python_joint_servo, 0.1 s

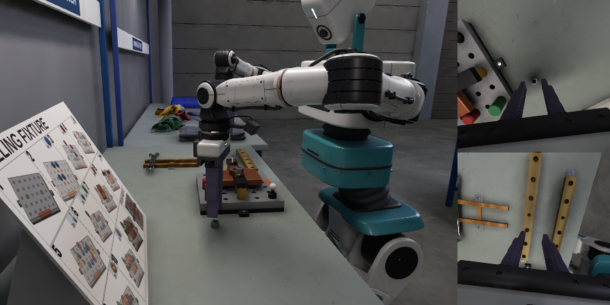R joints 97 71 -79 124 -78 103 -32, 352 -304 128, 0 0 -100, -100 7 0, 39. L joints 103 43 -105 102 -82 82 36, 461 198 47, 0 0 -100, 36 93 0, 36. Torso joints 332. Base. Camera 575 950 372, -18 -95 -25, -98 19 2
right.servo_j([1.686, 1.246, -1.374, 2.168, -1.367, 1.802, -0.555])
right.gripper.move(0.039)
left.servo_j([1.793, 0.753, -1.830, 1.785, -1.429, 1.436, 0.630])
left.gripper.move(0.036)
torso.move(0.332)
base.move(0.000, 0.000, 0.000)

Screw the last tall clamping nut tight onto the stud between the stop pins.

left.servo_j([1.771, 0.754, -1.839, 1.786, -1.450, 1.415, 0.630])
